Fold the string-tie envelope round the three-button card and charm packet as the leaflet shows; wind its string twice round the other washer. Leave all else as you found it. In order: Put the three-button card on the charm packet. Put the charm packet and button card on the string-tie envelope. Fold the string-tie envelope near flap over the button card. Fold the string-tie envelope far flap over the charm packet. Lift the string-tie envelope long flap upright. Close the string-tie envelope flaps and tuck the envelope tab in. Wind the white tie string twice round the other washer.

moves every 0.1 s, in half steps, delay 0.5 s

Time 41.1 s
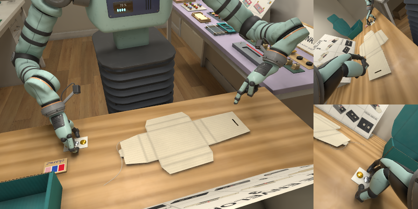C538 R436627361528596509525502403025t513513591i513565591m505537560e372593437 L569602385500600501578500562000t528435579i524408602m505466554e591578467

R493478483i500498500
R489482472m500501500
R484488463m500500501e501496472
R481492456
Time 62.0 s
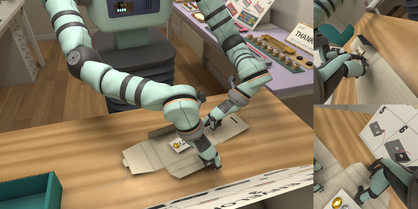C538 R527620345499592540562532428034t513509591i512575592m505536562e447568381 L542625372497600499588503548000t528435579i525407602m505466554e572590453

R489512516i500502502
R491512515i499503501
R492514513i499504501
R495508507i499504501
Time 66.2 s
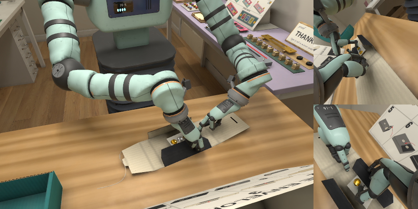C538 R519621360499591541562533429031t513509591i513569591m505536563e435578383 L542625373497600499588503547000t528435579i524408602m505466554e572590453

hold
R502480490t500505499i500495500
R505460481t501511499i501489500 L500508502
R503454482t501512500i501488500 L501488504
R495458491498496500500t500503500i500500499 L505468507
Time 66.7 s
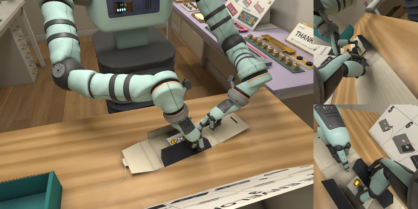C538 R520622360499591541562533429031t513509591i513569591m505536563e435578383 L542625373497600499588503547000t528435579i524408602m505466554e572590453

R478470496493476495500t500501499i500500499m500500498 L518462515498498500500i500506502
R464486500486456489500t500497500i500496500m500501500 L536468527495496507500i501494498
R455498500482448487500t501500500i500496501 L556484540492494511500i501492498e522504551
R452504498482446489500t501503501i501496501m500500501 L569498549491494515500i501492497e515508564
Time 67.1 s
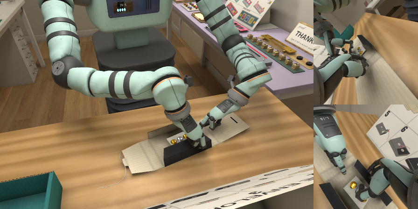C538 R520615357499591541562533429017t514518590i514560592m505536563e436574381 L542624373498600500588502547000t528435579i523412603m505466554e573590453

R452506496484446489500i500498500 L574506552491494519500e515506566
R454506496484446489500t500503500i500499500 L576508550489492518500e513504563
R454506496484446489500t500501499i500497499m500500499 L576508552489492518500e508502556
R454504496484446487500i500499500m499500500 L574506552491494517500e506500548
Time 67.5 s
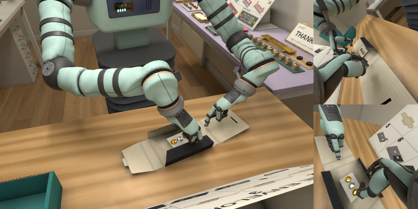C538 R514612355495595531581522446017t514518590i514558591m505537562e428575380 L550618378494600496586507550000t528435579i524412603m505466554e578589460

R456506496484446487500i500498499m500500499 L563510544491494515500
R458510497484448489500t500501500i500501500m500500501 L549516535492494513500
R468516496487460492500 L527522521
R478528498493476495500 L509526508
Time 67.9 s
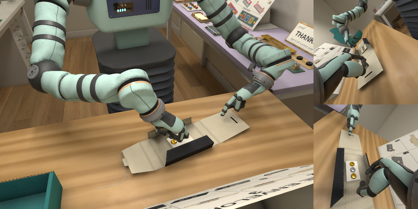C538 R504614354494599515598509482012t514522591i514556592m505537562e418578381 L567620389480597486581524553000t528435579i524408602m505466554e581590476

R490538498496490499500 L500516502
R496540501
R498524502 L498498502
R500506502
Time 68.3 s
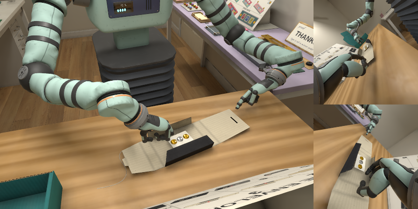C538 R495617352500600502598500519011t514522590i515555591m505537563e411579382 L577623396472594480577535554000t528435579i524408602m505466554e581590482

hold
R498498502
hold
hold
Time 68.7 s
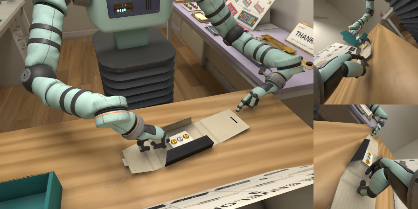C538 R494624352500600500597500523011t514523590i515556591m505537563e412582385 L578626397472594480577534554000t528435579i524408602m505466554e580591482

R498496502
hold
R498496502
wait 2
R498504502 L494506499
R498510502 L491514496
R498512502 L485508493
R498510502 L483498493
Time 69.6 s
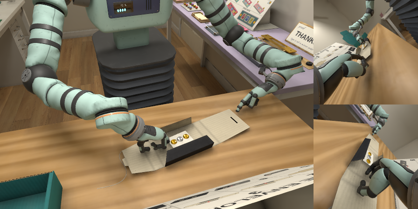C538 R494624352500600500597500523011t514523590i515556591m505537563e412582385 L578626397472594480577534554000t528435579i524408602m505466554e580591482

R498506502 L487482496
L490466498
L487454496i500496499
Ri499501502 L481448493500500502500i500495499
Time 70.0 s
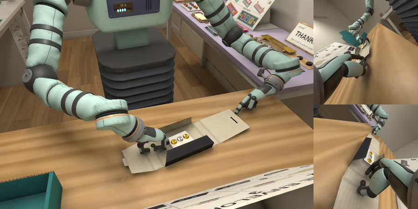C538 R494627352500600500597500523011t514523590i515555591m505537563e412583385 L575628395472594480577534554000t528435579i524408602m505466554e579592481

L473442489
Rt500501501 L468436486i500496499
Ri499502502 L460438483
R496504501500500500500 L453444479e504496478
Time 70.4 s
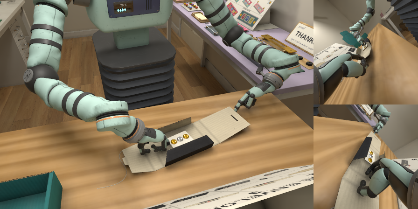C538 R494627352500600500597500523010t514523590i515555590m505537563e413583385 L574622395472594480577534554000t528435579i524412603m505466554e580591481

L448454475i500501500e497502473
Ri499502502 L442464473e493504468
L436478472
Rt501500501 L434494472
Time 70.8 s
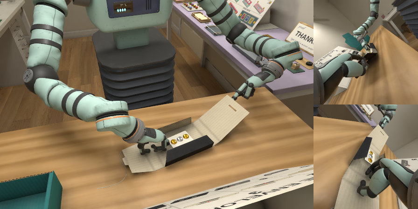C538 R494627352500600500597500523010t514523590i515555591m505537563e413583385 L567610392472594480577534554000t528435579i524406602m505466554e583588480

Rt501499501 L438508473
Ri499502503 L444520474
L451528477
L456532482
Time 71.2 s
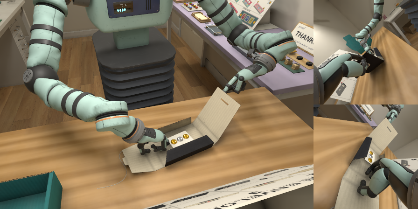C538 R494627352500600500597500523010t514524590i514555591m505537563e412583385 L554602386472594481577534554000t528435579i524408602m505466554e582589474

R494506501500500498500t501499501 L456526482e463520481
R490506498501500496500i499503502 L456516482e465516480
R488506498 L462512483i501501500e475512481
R488508498500500498500 L468512486e478510484
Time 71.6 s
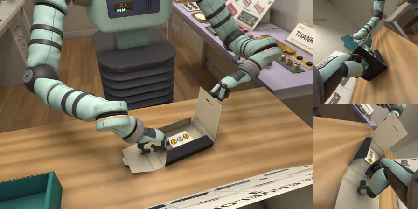C538 R494626352500600500597500523010t514523590i514555591m505537563e412583385 L542607380472594481577535554000t528435579i524407602m505466554e576593468

Rt500498501 L472512487
L475514490i500499500
Ri500499501 L483520493
L491524496i500499500
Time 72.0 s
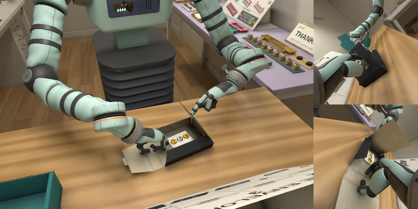C538 R494626352503600501597497523011t515524591i514557592m505537563e411583386 L533612376471594480577535554000t528435579i524408602m505466554e569596465

Ri500498501 L492524499
Rt499500500i500497499m500500499 L494522499i499500500
Rt500503499i501495498m500500497 L494520499
L494518499
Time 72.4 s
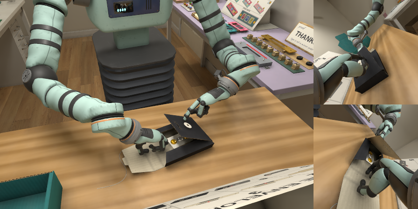C538 R493626352504600501597496523011t515524590i514558592m505537563e411584386 L528616373471594480577535554000t528435579i525408602m505466554e565598463

Rm500500497
R498504500m500500497 L500504500i500503501
R500504500500500498500t500499501i500501501
Rt499498501m500500498 L498502500
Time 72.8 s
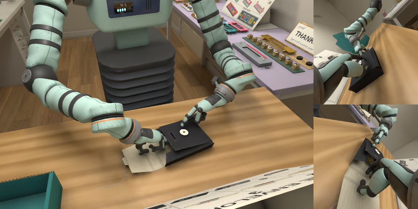C538 R493627352503600501597496523008t515525589i514556591m505537562e411584386 L527621373471594480576535554000t528435579i524406601m505466554e563599463

Ri500502501m500500499 Li500503501
Rt499497501m500500501
Ri499503501m500500502 L502500500i500503501
Rm500500503 L504502503
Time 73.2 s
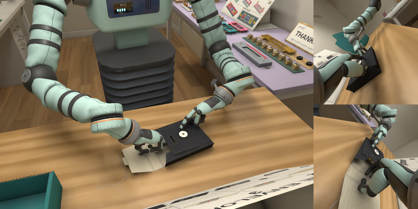C538 R492627351503600501597497523005t516527589i515552590m505537558e411584386 L527623373471594480576535554000t528435579i524406601m505466554e562600463

L506502503
L506500503i499504502
R491490496503498494500m500500501 L504500503
R482470489504494489500 Li499506502
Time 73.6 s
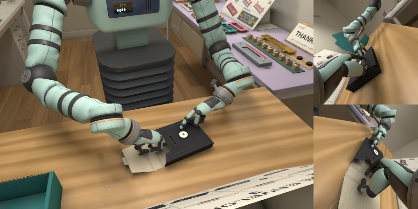C538 R493627351503600501597497523006t515526589i515552590m505537558e411584386 L527623373471594480576535554000t528435579i524407601m505466554e562600463

R495464471502494488500t499498501m500500502 L502500502
R517470450 Li499507503
R535480437500498498500
R544488437500500498500 Li499507503
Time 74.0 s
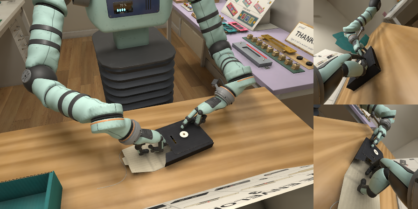C538 R492626351504600502597495523008t515525589i515555591m505537560e410583386 L528623373471594480576535554000t528434579i525405601m505466554e563600464

R541502452 Li499506502
R532518471 Li498507502
R515518495
R499508516 Li498507502
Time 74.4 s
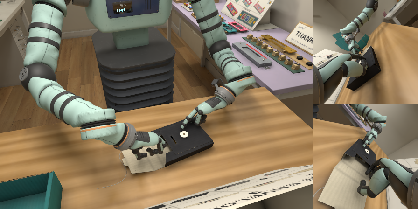C538 R495620341510599504596489526010t514523590i514555591m505536562e417578381 L528623373471594480576535554000t528435579i525406602m505466554e563599464

R492500521
R493496517 Li499507502
R493486507
R491474496 Li499506502
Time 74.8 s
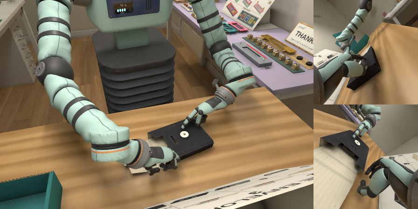C538 R502623334510599504596489526010t514523590i514555591m505536562e429574379 L528623373471594480576535554000t528435579i524407602m505466554e563599464

R478474520
R465486563
R456494588
R453496593
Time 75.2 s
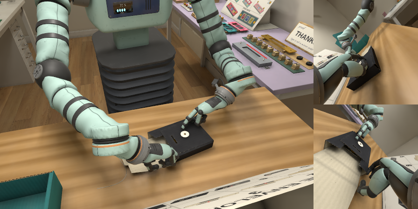C538 R500623337510599503596489526010t514523590i514556591m505536562e425576380 L528623373471594480576535554000t528435579i524408602m505466554e563599464

R458498590
R462502587
R473512570 Li499505502
R489524549
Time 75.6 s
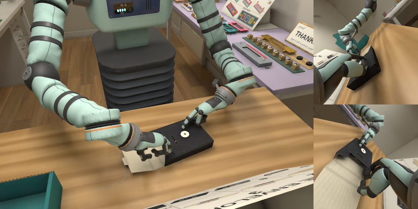C538 R493619347510599502596489526010t514523590i514556591m505536562e411581384 L528623373471593480576536554000t528435579i524408602m505466554e563599464

R504522521
R511510494
R509502485
R504498489
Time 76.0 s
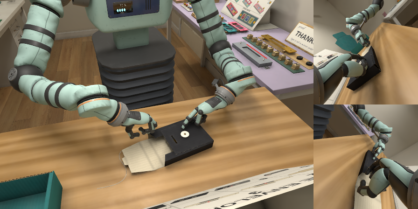C538 R485620365510599502596489526010t514523590i514556591m505536562e397586392 L528623373471593480576535554000t528435579i524408602m505466554e563599464

R485492483
R461486471i500501500e482490497
R453488447501500494500 Li500505502
R458492426505500485500
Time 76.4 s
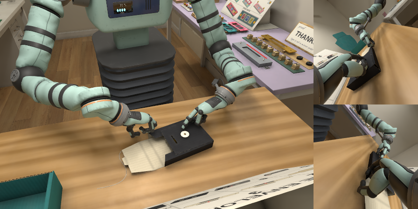C538 R487624366510599503596489526010t514523590i514555591m505536562e398587393 L528623373471593480576535554000t528435579i524408602m505466554e563599464

R465494413505500481500 Li501505502
R470494407504500478500
R481494436503500484500 Li501504501
R492496476
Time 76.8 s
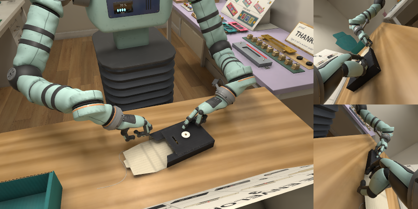C538 R480622359512599504596487526010t514523590i514556591m505536562e396585392 L528623373471593480576535554000t528435579i523408602m505466554e563599464

hold
hold
hold
hold
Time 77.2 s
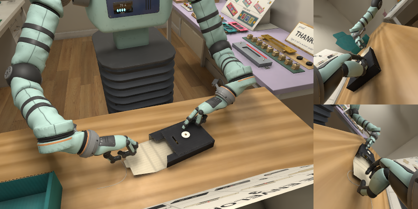C538 R474621341527596508593472526010t514523590i514556591m505537562e400582387 L528623373471593480576536554000t528435579i524408602m505466554e563599464

R502498502
Li501504501
hold
hold
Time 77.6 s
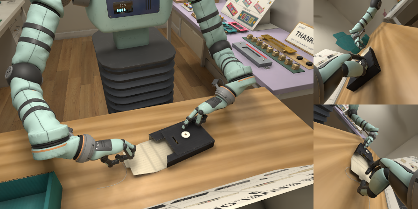C538 R474621340527596508593472526010t514523590i514556591m505537562e400582387 L528623373471594480576535554000t528435579i524408602m505466554e563599464

R509506497500498500500
R515516495500496500500
R513520496 Li501504502
R510518500
R511510506
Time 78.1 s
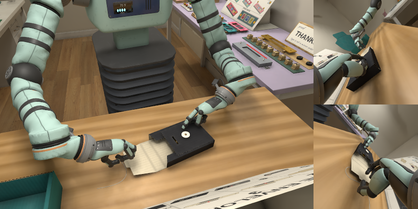C538 R474621340527596508593472526010t514523590i514556591m505537562e400582387 L528623373471594480576535554000t528435579i524408602m505466554e563599464

R514504511499500504500
R513502508494500523500
R509498506486500544500t501500500
R508494503485500550500i500500502
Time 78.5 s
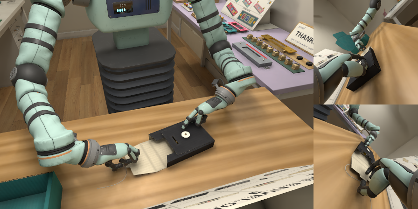C538 R477625339527596508592472527010t514523590i514556591m505537562e405582386 L528623373471594480576535554000t528435579i524407602m505466554e563599464

R505494505486500544500
R503494505490500535500i499502503 Li500503501
R505496505494500525500i499503503
R507498505496500513500t500501500i499504503
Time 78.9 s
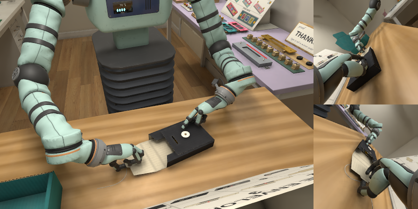C538 R479626340514599505595485528010t514523590i515555590m505537562e406580384 L528623373471594480576535554000t528435579i524408602m505466554e563599464

R509500508499500504500
R509500508504500489500i499505503 Li500504501
R507502505506500475500i499506503
R503502505510500467500t500501499i499505502
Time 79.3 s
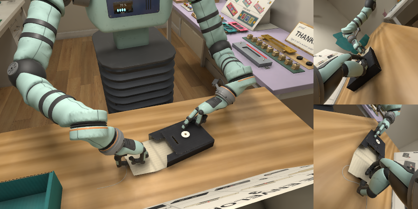C538 R479625340484599496595516528010t515522591i515553590m505537562e409574379 L528623373471593480576536554000t528435579i525407602m505466554e563599464

R501502504510500465500
R500502502506500477500
hold
Ri500500499 Li499504501
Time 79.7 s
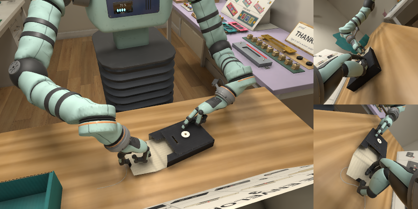C538 R481625341487599497595513528010t514523591i514555592m505537562e409576380 L528623373471593480576535554000t528435579i525408602m505466554e563599464

hold
R498498500500500498500t500499501i500499499
R495486491501500492500i500498499
R491478480504500487500 Li500505502
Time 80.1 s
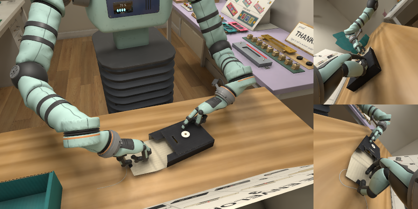C538 R482625342507600502596493528011t514524590i514558593m505537562e407579383 L528623373471594480576535554000t528435579i525408602m505466554e563599464

R495488473505500483500 Li500504502
R499504469505500485500i500499500 Li499505502
R502516478502500490500 Li499504502
R505520493
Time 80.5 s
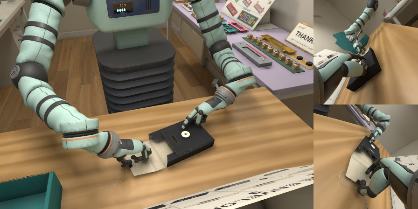C538 R482625341508600503596491528011t515523590i514558592m505537562e406579383 L528623373471594480576535554000t528435579i524408601m505466554e563599464

R511512504
R513500508500500500500
R513488508501500494500 Li500504501
R513472508504500487500t500501500
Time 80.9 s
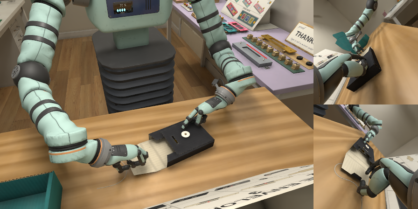C538 R481624335519598507594480528011t515523591i514556592m505537562e411579382 L528623373471594480576535554000t528435579i524408602m505466554e563599464

R520452512506500479500
R527442517506500477500
R535442520505500485500
R541446521
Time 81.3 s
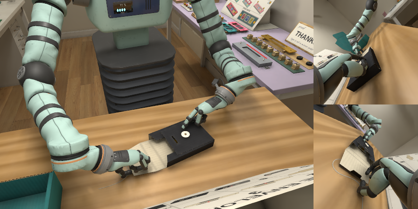C538 R483626335521597507593478528012t514522591i514555591m505537562e412579382 L528623373471594480576535554000t528435579i524408602m505466554e563599464

R548456525
R554468530
R558480530
R558492530t501501499
